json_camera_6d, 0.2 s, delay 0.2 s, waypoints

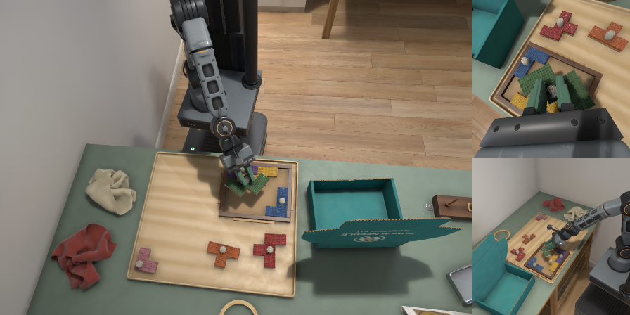R 34 68 1012, 40 86 31, -87 47 -18, 19. Base. Camera 1066, -6 -43 -90
{"arm": {"position": [0.034, 0.068, 1.012], "rotation": [0.299, 0.191, -0.935, -0.865, 0.467, -0.182], "gripper": 0.019}, "base": [0.000, 0.000, 0.000]}

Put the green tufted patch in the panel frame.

{"arm": {"position": [0.073, 0.054, 1.016], "rotation": [0.446, 0.067, -0.893, -0.695, 0.654, -0.298], "gripper": 0.000}, "base": [0.000, 0.000, 0.000]}
